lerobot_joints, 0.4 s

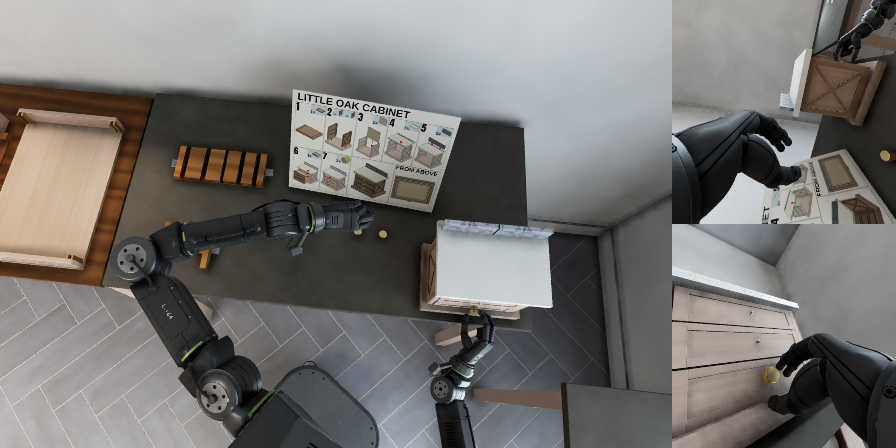R joints 21 33 -54 93 84 46 0, 570 -98 929, 77 64 -5, 50 -55 67, 31, tips 8 15 104, 20 58 105, 5 58 105, -9 34 55, -18 33 50. L joints 119 85 -112 124 85 -25 -30, 520 267 1121, 71 1 -71, -36 86 -35, 28, tips 13 -19 104, 20 -59 105, 5 -60 106, -8 -34 55, -18 -33 50. Torso joints 721. Base. Camera 208 68 2087, 25 22 -94, 67 -74 1
{"right_j1.pos": 20.5, "right_j2.pos": 32.5, "right_j3.pos": -54.0, "right_j4.pos": 93.4, "right_j5.pos": 83.9, "right_j6.pos": 45.8, "right_j7.pos": 0.1, "right_grip.pos": 38, "right_thumb_x.pos": 8.2, "right_thumb_y.pos": 14.5, "right_thumb_z.pos": 104.3, "right_index_x.pos": 19.8, "right_index_y.pos": 58.4, "right_index_z.pos": 105.0, "right_middle_x.pos": 4.9, "right_middle_y.pos": 57.7, "right_middle_z.pos": 104.9, "right_ring_x.pos": -8.6, "right_ring_y.pos": 34.1, "right_ring_z.pos": 55.0, "right_little_x.pos": -18.4, "right_little_y.pos": 32.8, "right_little_z.pos": 49.6, "left_j1.pos": 118.5, "left_j2.pos": 85.5, "left_j3.pos": -111.8, "left_j4.pos": 123.8, "left_j5.pos": 85.5, "left_j6.pos": -25.4, "left_j7.pos": -30.1, "left_grip.pos": 35, "left_thumb_x.pos": 12.6, "left_thumb_y.pos": -19.0, "left_thumb_z.pos": 104.4, "left_index_x.pos": 19.7, "left_index_y.pos": -59.2, "left_index_z.pos": 105.1, "left_middle_x.pos": 5.1, "left_middle_y.pos": -59.8, "left_middle_z.pos": 105.6, "left_ring_x.pos": -8.4, "left_ring_y.pos": -34.2, "left_ring_z.pos": 55.2, "left_little_x.pos": -18.2, "left_little_y.pos": -32.7, "left_little_z.pos": 49.9, "t1.pos": 720.7, "forward.pos": 0.0, "left.pos": 0.0, "turn_left.pos": 0.0}

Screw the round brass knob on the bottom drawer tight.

{"right_j1.pos": 19.5, "right_j2.pos": 29.0, "right_j3.pos": -52.8, "right_j4.pos": 93.2, "right_j5.pos": 84.5, "right_j6.pos": 49.1, "right_j7.pos": -1.5, "right_grip.pos": 33, "right_thumb_x.pos": 13.1, "right_thumb_y.pos": 19.6, "right_thumb_z.pos": 104.3, "right_index_x.pos": 20.0, "right_index_y.pos": 59.0, "right_index_z.pos": 105.4, "right_middle_x.pos": 4.9, "right_middle_y.pos": 59.7, "right_middle_z.pos": 104.9, "right_ring_x.pos": -8.7, "right_ring_y.pos": 34.2, "right_ring_z.pos": 55.1, "right_little_x.pos": -18.1, "right_little_y.pos": 32.8, "right_little_z.pos": 49.7, "left_j1.pos": 118.5, "left_j2.pos": 85.6, "left_j3.pos": -111.8, "left_j4.pos": 124.0, "left_j5.pos": 85.2, "left_j6.pos": -25.4, "left_j7.pos": -29.9, "left_grip.pos": 35, "left_thumb_x.pos": 12.7, "left_thumb_y.pos": -18.3, "left_thumb_z.pos": 104.4, "left_index_x.pos": 19.7, "left_index_y.pos": -59.2, "left_index_z.pos": 105.2, "left_middle_x.pos": 5.1, "left_middle_y.pos": -60.6, "left_middle_z.pos": 105.6, "left_ring_x.pos": -8.5, "left_ring_y.pos": -34.8, "left_ring_z.pos": 55.0, "left_little_x.pos": -17.5, "left_little_y.pos": -32.8, "left_little_z.pos": 49.2, "t1.pos": 721.1, "forward.pos": 0.1, "left.pos": 0.4, "turn_left.pos": 0.1}
